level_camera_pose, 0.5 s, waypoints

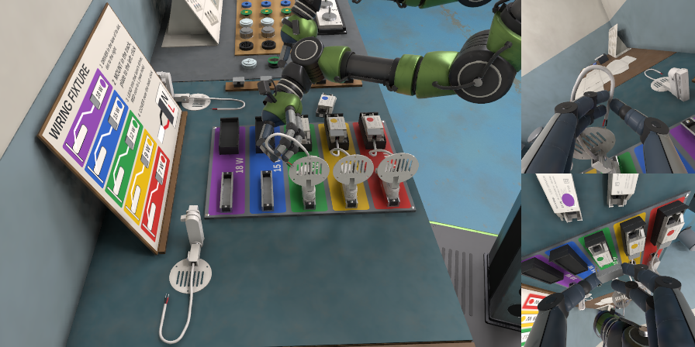R 84 627 1000, 6 79 -61, 97 -20 -16, 19, tips 0 -18 144, 12 25 147, -12 11 143. L 17 599 689, -8 19 -98, -82 55 17, 0, tips 0 10 145, 12 -6 147, -12 -8 146. Base. Camera 764, -2 69 73, 100 3 0
R521657500506579439597480484019t500500500i500500500m500500500 L504650422492519402418555517000t500500500i500500500m500500500 B500500500

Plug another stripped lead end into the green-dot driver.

R521656496506579439597480484005t500506498i500482494m500501500 L504649422493520402418554517000t500477488i500520490m500518491
